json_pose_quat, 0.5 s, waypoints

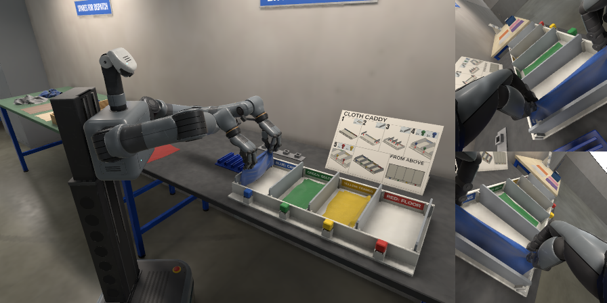R 547 22 139, -1 0 -100, 81 -59 0, 0, tips 14 44 122, 24 54 126, 6 58 124, -13 50 121. L 655 168 139, 0 0 -100, -79 61 0, 0, tips 15 -41 122, 24 -53 126, 6 -58 123, -13 -48 121. Base. Camera 514 -1097 728, -4 90 -43, 100 3 -4
{"right": {"position": [0.547, 0.022, 0.139], "rotation": [0.000, 0.892, 0.452, -0.003], "gripper": 0.000, "thumb": [0.014, 0.044, 0.122], "index": [0.024, 0.054, 0.126], "middle": [0.006, 0.058, 0.124], "ring": [-0.013, 0.050, 0.121]}, "left": {"position": [0.655, 0.168, 0.139], "rotation": [0.000, 0.441, -0.897, -0.001], "gripper": 0.000, "thumb": [0.015, -0.041, 0.122], "index": [0.024, -0.053, 0.126], "middle": [0.006, -0.058, 0.123], "ring": [-0.013, -0.048, 0.121]}, "base": [0.000, 0.000, 0.000]}

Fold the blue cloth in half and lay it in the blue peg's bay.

{"right": {"position": [0.555, 0.015, 0.126], "thumb": [0.022, 0.072, 0.107], "index": [0.022, 0.030, 0.115], "middle": [0.006, 0.050, 0.120]}, "left": {"position": [0.664, 0.162, 0.126], "rotation": [0.002, 0.441, -0.897, 0.003], "thumb": [0.021, -0.071, 0.107], "index": [0.022, -0.029, 0.114], "middle": [0.006, -0.051, 0.120]}}
